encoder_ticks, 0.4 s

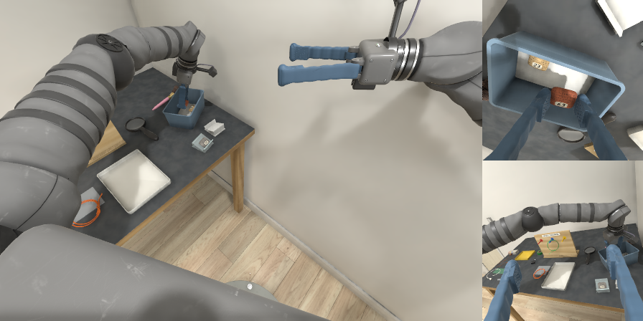R joints 72 42 -60 109 -65 47 -44, 492 43 416, 0 99 -17, 99 -2 -17, 124. L joints 93 25 -127 36 -104 92 -93, 696 448 95, -4 30 -95, -97 -25 -4, 36. Camera 91 21 619, 58 17 -80, 29 -96 0
2872,2525,1362,3292,1309,2587,1545,124,3109,2336,608,2462,863,3097,994,36

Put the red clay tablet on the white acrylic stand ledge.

2872,2525,1362,3292,1308,2586,1546,124,3182,2382,632,2586,886,3111,922,31
